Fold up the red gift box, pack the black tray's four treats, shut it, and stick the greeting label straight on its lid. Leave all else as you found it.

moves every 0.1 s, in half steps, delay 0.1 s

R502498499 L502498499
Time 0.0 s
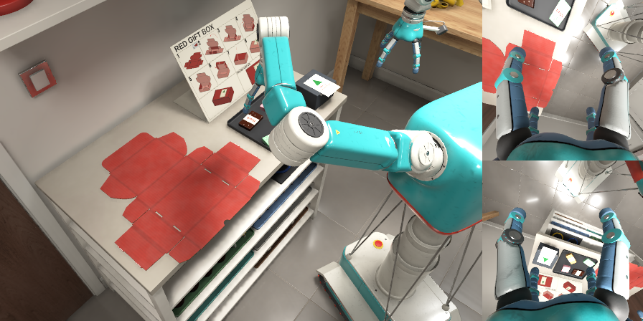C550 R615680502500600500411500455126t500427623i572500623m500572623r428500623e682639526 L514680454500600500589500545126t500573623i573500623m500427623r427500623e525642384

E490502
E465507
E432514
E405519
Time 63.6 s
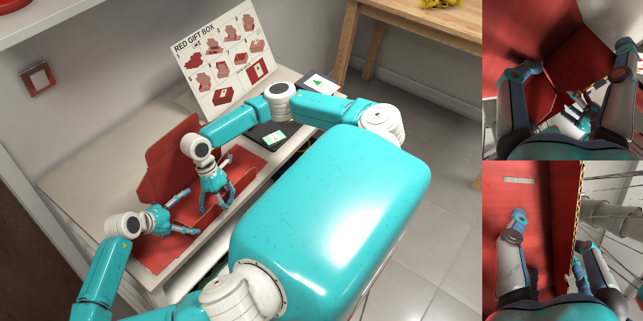C550 R482747415534591474509470405070t500427623i509500622m500511623r426500623e524693468 L447744402545568557422499562126t500588614i547500623m500418618r416500617e420705299

hold
Rr503500501
Ri510500501m500509500r504500500
Ri508500500m500508500
Ri513500503m500516504r505500501
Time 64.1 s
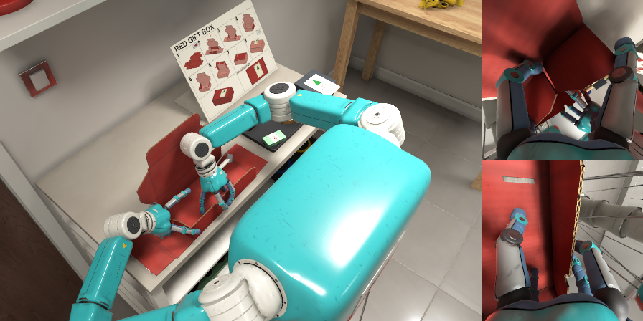C550 R482747415534591474509470405072t500427623i510500622m500513623r426500623e524693468 L447744402545568557422499562126t500588615i547500623m500419618r416500617e420705299

Ri518500505m500518505r506500503
Ri518500505m500518504r508500505
Ri519500503m500519502r507500504
Ri519500502m500519501r507500504
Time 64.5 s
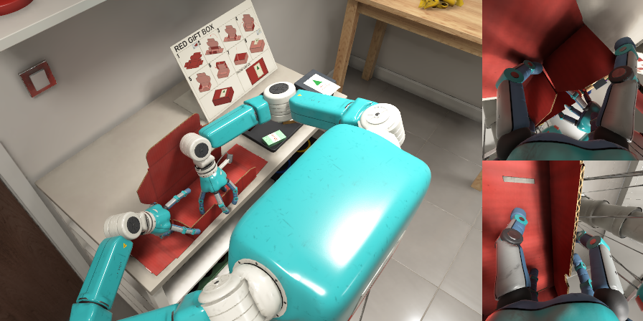C550 R482747415534591474509470405091t500427623i528500627m500531627r426500622e524693468 L447744402545568557422499562126t500588615i547500623m500419618r416500617e420705299

Ri519500500m500519499r509500504
Ri520500499m500519498
Ri520500497m500519496r508500502
hold
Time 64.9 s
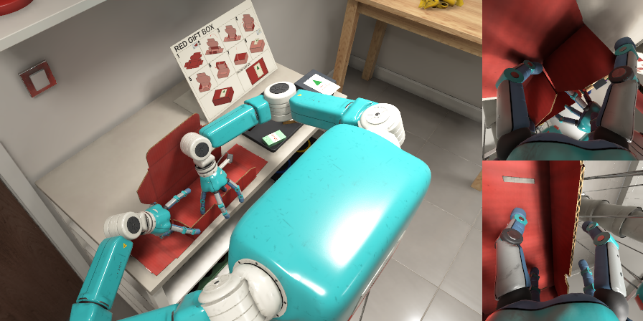C550 R482747415533591474509470405112t500427623i550500628m500553627r427500624e525693468 L447744402545568557422499562126t500588615i547500623m500419618r416500617e420705299

hold
hold
R504496502497500497500
R504478502499502498500
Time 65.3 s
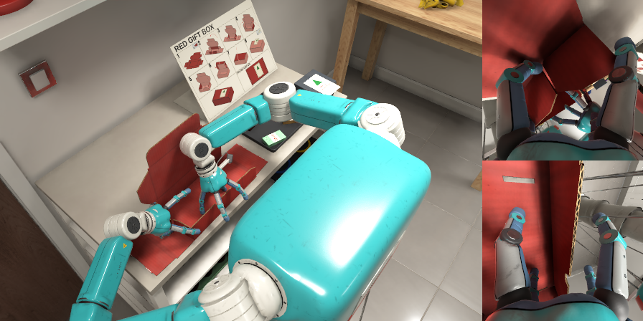C550 R482747415534591475509470405126t500427623i564500626m500566624r426500623e524693468 L447744402545568557422499562126t500588615i547500623m500419618r416500617e420705299

R501460502500504503500i518500492m500513495r498500499 L503508503
R501452502502504506500
R504452507510502512500i515500493m500512495
R506454516517500520500m500508497
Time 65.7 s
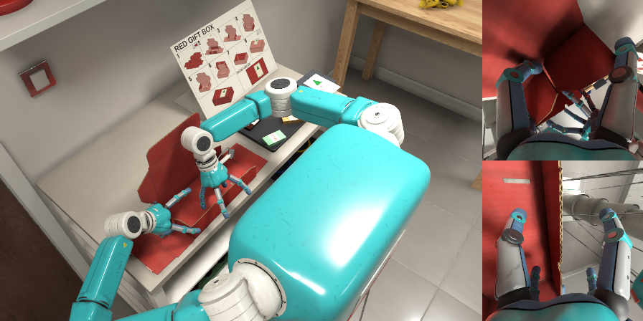C550 R483740415531592475508472404126t500428624i576500621m500575621r430500624e525690470 L447744402545568557422499562126t500588615i547500623m500420619r416500617e420705300

R507456518518500524500i503500499m500505498
R509462516517500523500
R505476509510500512500
hold
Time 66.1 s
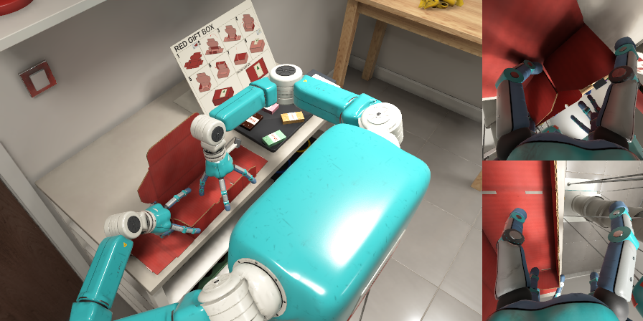C550 R483732418517598486511484402126t500428624i583500618m500582618r428500623e528682475 L447744402545568557422499562126t500588615i547500623m500420619r416500617e420705300

R500498500500500500500
hold
Lt500497502i504500501m500495497
Lt500495503i507500501m500490494
Lt500493503i508500501m500487491
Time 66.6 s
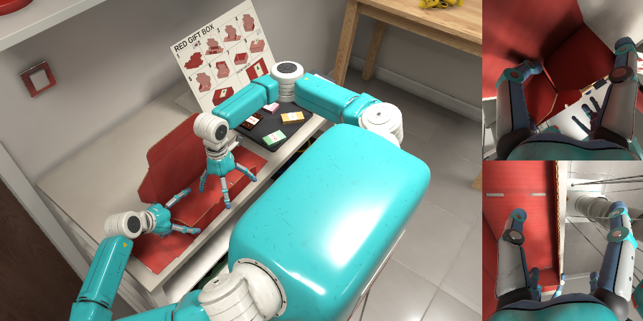C550 R484730419513598489511487401126t500428624i583500618m500583618r428500623e528681476 L447744402545568557422499562126t500588615i547500623m500419619r416500617e420705300

Lt500492504i510500501m500491493
Lt500493504i513500500m500498498
Li516500499m500504503
Lt500497503i519500498
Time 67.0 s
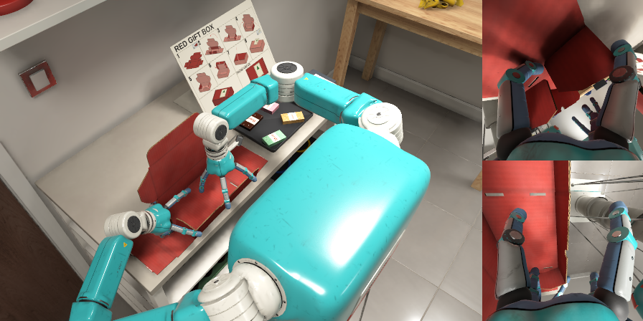C550 R484730419513598489511487401126t500428624i583500618m500583618r428500623e528681476 L447744402545569557422499562126t500584616i545500623m500406609r416500617e420705300

hold
hold
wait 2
Li508500500m500509507
Li511500500
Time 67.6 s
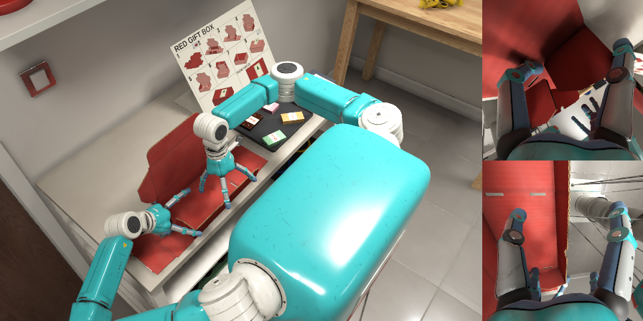C550 R484730419513598489511487401126t500428624i583500618m500583618r428500623e528681476 L447744402545569557421499562126t500586616i546500623m500407610r416500617e420705299

Li514500499
Li517500499
Li519500498m500506505
hold
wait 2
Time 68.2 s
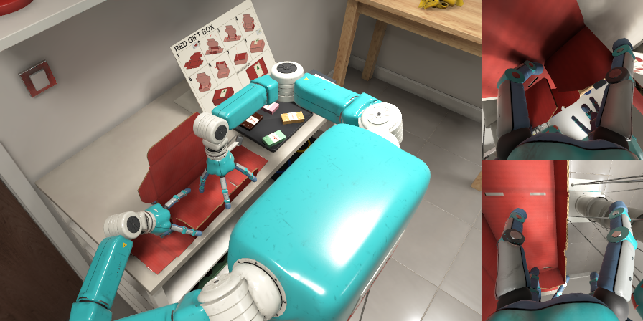C550 R484730419513598489511487401126t500428624i583500618m500583618r428500623e528681476 L447744402545568557422500562126t500586616i546500623m500407611r416500617e420705300

hold
Li507500500m500510507
Li511500500m500511507
Li513500500
Li516500499m500508505
Li518500498
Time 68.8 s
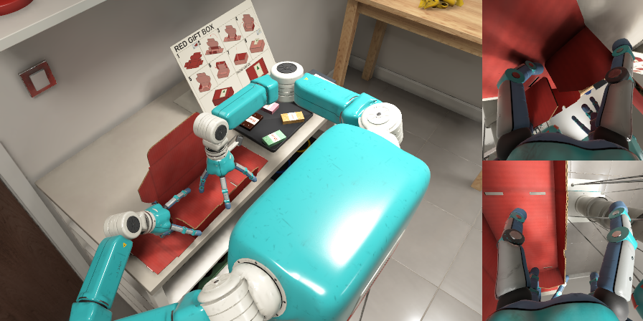C550 R484730419513598489511487401126t500428624i583500618m500583618r428500623e528681476 L447744402545568557422500562126t500586616i545500623m500410613r416500617e420705300

Lm499505504
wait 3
Li507500501m500511507
Li510500501
Li512500500
Li515500499m500508505
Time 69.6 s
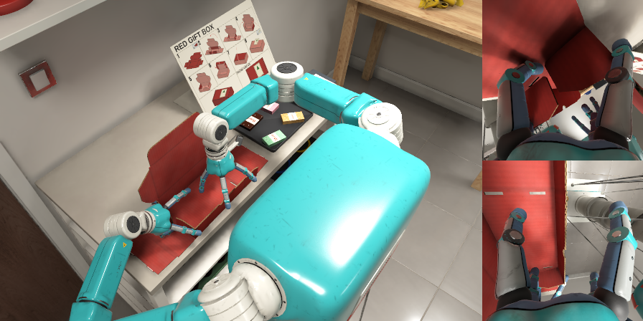C550 R484730419513598489511487401126t500428624i583500618m500583618r428500623e528681476 L447744402545568557422500562126t500586616i545500623m500411614r416500617e420705300

Lt500495503i519500498
hold
Lm499507504
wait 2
L501508502496500495500
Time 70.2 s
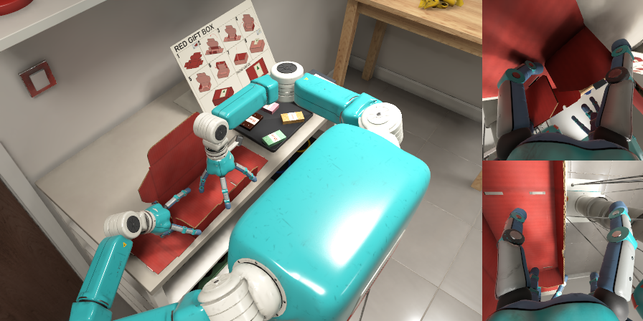C550 R484730419513598489511487401126t500428624i583500618m500583618r428500623e528681476 L447744402545568557422500562126t500585617i546500623m500412615r416500617e420705300

L501508504494500492500
L501508504495500494500
hold
hold
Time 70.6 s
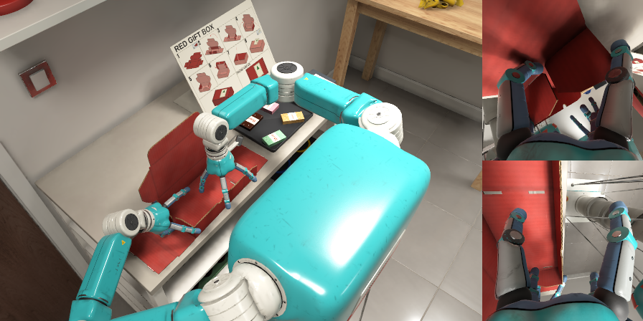C550 R484730419513598489511487401126t500428624i583500618m500583618r428500623e528681476 L447744403547568556422503562126t500584617i546500623m500414615r416500617e420705301

L503508500497500497500
R506500519501492502500t500489493i500500499m500500499r489500494 L501508502
R516500550503478503500t500482488i507500494m500507494r483500489 L501508502496500495500
R524500574505470503500 L501508502495500494500
R524500581505466503500 L501508502495500494500
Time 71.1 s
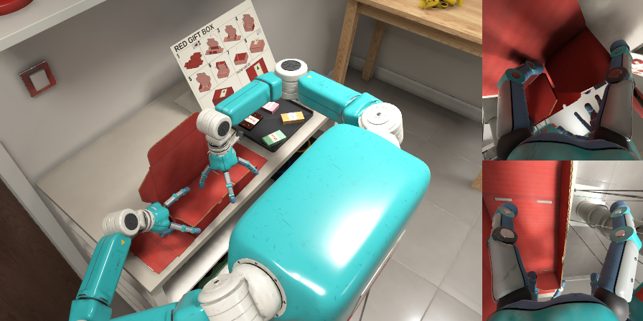C550 R486730426513599492522489403126t500416616i585500616m500585616r417500617e531681478 L446744403548568555422505562126t500584617i546500623m500414616r416500617e420705301

R523500580504466502500t500497498e548484535 L501508502495500494500
R523500577504466502500r498500499 L501508502495500494500i508500500
R523500577504464505500 L501508502495500494500i511500500
R525500579504464505500 Li515500499
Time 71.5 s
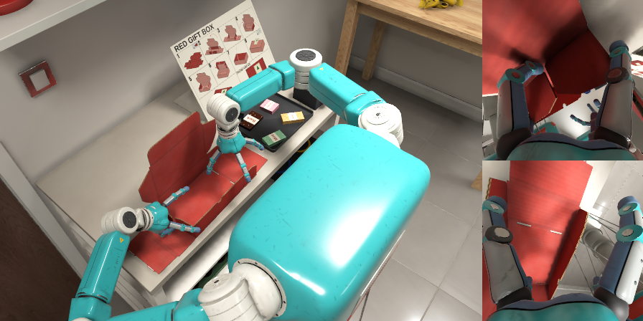C550 R491731444512599498546493412126t500410612i590500612m500590612r411500612e542678486 L446744403549569553422508562126t500583618i545500623m500414616r416500617e420705302

R525500579505466503500 Li518500499m500506504
R523500577505466503500 Li519500498m500508504
R520504580505466503500
R519506584504466505500
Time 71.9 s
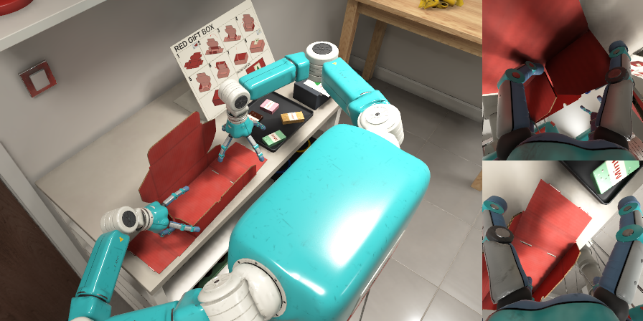C550 R496732462509600505568497427126t500410612i590500612m500590612r410500612e554676492 L446744403550569553422509562126t500583618i545500623m500416617r416500617e420705303

R508514587503468503500
R493524587503472500500
R483532585501478502500
R477536585501480502500
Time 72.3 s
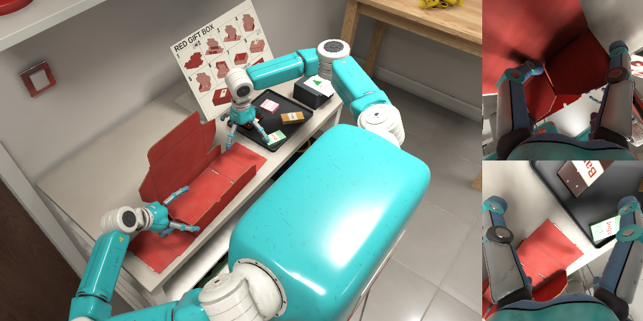C550 R496736481506599508583500444126t500410612i590500612m500590612r410500612e563676494 L446744403550568553422509562126t500583618i545500623m500416617r416500617e420705303

R471538574501482502500
R458538556501486502500
R452534533500490500500e450512485
R451530507500494500500e448510481
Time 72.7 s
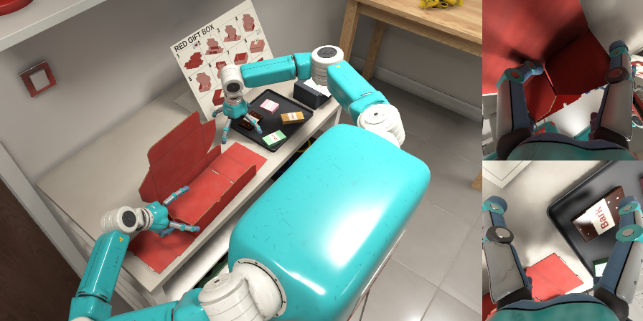C550 R489745496505600508589500454126t500410612i590500612m500590612r410500612e559680493 L446744403550568553422509562126t500583618i545500623m500416617r416500617e420705303

R457520484501496502500e459514482
R469510463
R487504463
R506500476
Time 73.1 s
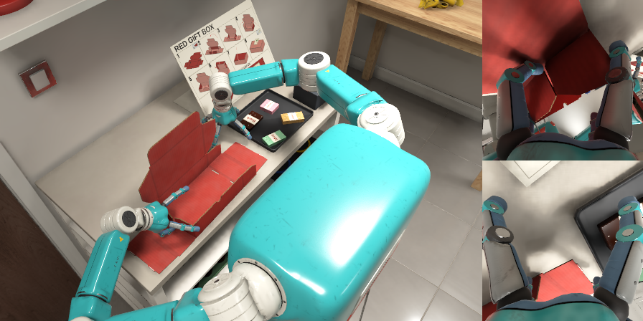C550 R481749491504600509590500457126t500410612i590500612m500590612r410500612e550683489 L446744403550568553422509562126t500583618i545500623m500416617r416500617e420705303

R529500481501502502500
R545498470503506503500
R549498459503508503500
R540498451503510503500
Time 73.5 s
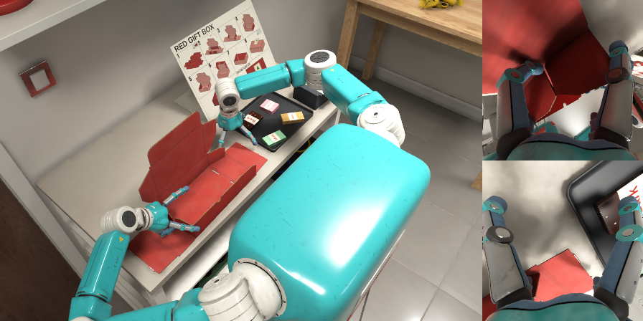C550 R487749486503599510589503454126t500410612i590500612m500590612r411500612e555683491 L446744403550568553422509562126t500583618i545500622m500416617r416500617e420705303

R527500445504510505500
R515498440504508505500
R502498441504508502500r499500499
R488498442504506502500
